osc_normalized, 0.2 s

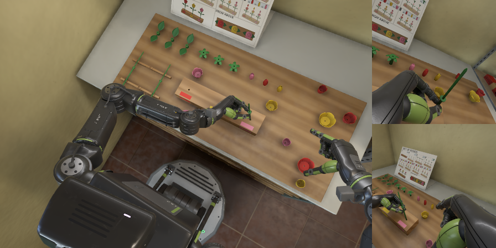R 419 -318 277, -9 53 -84, 95 30 8, 72, tips 15 -12 123, 16 105 124, 6 44 74, -10 40 66, -22 39 60. L 482 -112 117, 19 -87 -45, -95 -27 13, 0, tips 15 -38 124, 16 -55 125, 6 -44 70, -9 -41 62, -21 -39 56. Base. Camera 231 -142 1017, 12 22 -97, 49 -86 -14

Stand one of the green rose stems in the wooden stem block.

[0.000, 0.000, 0.000, 0.000, 0.000, 0.000, -0.49, 0.000, 0.000, 0.000, 0.000, 0.000, 0.000, 0.000, 0.000, 0.000, 0.000, 0.000, 0.000, 0.000, 0.000, 0.000, 0.006, -0.032, 0.009, 0.113, 0.020, 0.000, 1.00, 0.000, 0.000, 0.000, 0.000, 0.000, 0.000, 0.000, 0.000, 0.000, 0.000, 0.000, 0.000, 0.000, 0.000, 0.000, 0.000, 0.000, 0.000]
